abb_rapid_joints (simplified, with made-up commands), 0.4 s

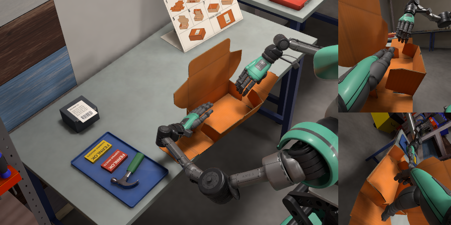R joints 55 47 -40 107 85 -71 -54, 516 -116 895, 29 6 -95, -2 100 6, 88, tips 15 -5 124, 21 97 125, 4 99 125, -12 100 122, -28 100 105. L joints 60 41 -55 64 133 -75 -58, 530 132 828, -37 -58 -73, -42 80 -42, 30, tips 55 -104 74, 27 -143 97, 4 -154 102, -18 -145 97, -40 -123 85. Torso joints 200. Base. Camera -291 1026 2140, 54 -46 -70, -70 -72 -6
T_ROB_R: MoveAbsJ [54.7,47.1,-39.6,107.2,85.1,-71.3,-53.8], v10, fine, tool0;
T_ROB_R: g_MoveTo 87.7;
T_ROB_R: Set_thumb [15.3,-5.0,124.1];
T_ROB_R: Set_index [20.8,96.8,125.2];
T_ROB_R: Set_middle [3.9,98.6,125.4];
T_ROB_R: Set_ring [-12.4,99.6,121.8];
T_ROB_R: Set_little [-27.9,99.8,104.8];
T_ROB_L: MoveAbsJ [60.4,40.8,-55.4,63.8,133.3,-74.8,-57.9], v10, fine, tool0;
T_ROB_L: g_MoveTo 29.8;
T_ROB_L: Set_thumb [55.3,-103.7,74.2];
T_ROB_L: Set_index [26.6,-143.3,97.0];
T_ROB_L: Set_middle [4.3,-153.7,101.7];
T_ROB_L: Set_ring [-18.2,-145.3,97.1];
T_ROB_L: Set_little [-40.3,-123.2,84.5];
Set_torso [200.3];
Set_base [0.0,0.0,0.0];

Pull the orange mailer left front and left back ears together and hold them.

T_ROB_R: MoveAbsJ [53.5,47.4,-39.8,107.1,84.4,-70.1,-54.2], v30, fine, tool0;
T_ROB_R: g_MoveTo 80.1;
T_ROB_R: Set_thumb [15.4,-6.0,124.3];
T_ROB_R: Set_index [20.8,87.9,125.2];
T_ROB_R: Set_middle [3.9,90.7,125.4];
T_ROB_R: Set_ring [-12.3,92.7,121.7];
T_ROB_R: Set_little [-27.7,91.4,108.4];
T_ROB_L: MoveAbsJ [61.0,38.9,-56.3,60.5,133.2,-76.7,-57.0], v40, fine, tool0;
T_ROB_L: g_MoveTo 30.2;
T_ROB_L: Set_thumb [55.2,-103.8,75.0];
T_ROB_L: Set_index [26.7,-144.0,96.2];
T_ROB_L: Set_middle [4.6,-153.9,101.4];
T_ROB_L: Set_ring [-18.3,-145.5,96.8];
T_ROB_L: Set_little [-42.5,-120.0,88.5];
Set_base [0.1,0.1,0.0];
